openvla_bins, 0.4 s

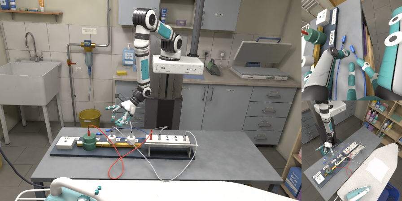R -208 124 1301, -68 73 -6, 56 57 61, 26, tips 0 -21 146, 113 -37 129, 12 17 146, -13 17 146, -113 -37 129. Base. Camera 706, 6 -91 -40

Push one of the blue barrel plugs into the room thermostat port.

118 135 126 128 129 128 43 128 128 128 128 128 128 128 128 128 128 128 128 128 128 128 128 128 128
